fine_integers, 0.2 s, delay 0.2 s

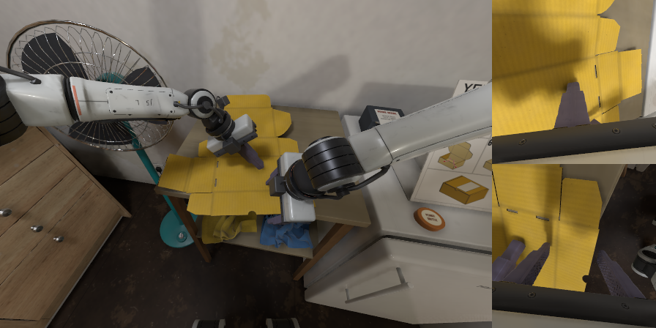R 399 -73 865, 34 17 -93, -94 1 -34, 90. L 529 -47 868, 6 -56 -83, 0 -83 56, 0. Base. Head -1 48. Camera 148 -1 1286, 67 -1 -74, -1 -100 0
39944,-7272,86456,-19808,19342,-1773,9000,52874,-4670,86801,25445,201,795,0,0,0,0,-119,8312

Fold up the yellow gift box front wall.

39527,-4495,86409,-19810,19341,-1753,9000,52285,-1471,86018,25659,200,668,0,5,-6,0,-124,8304
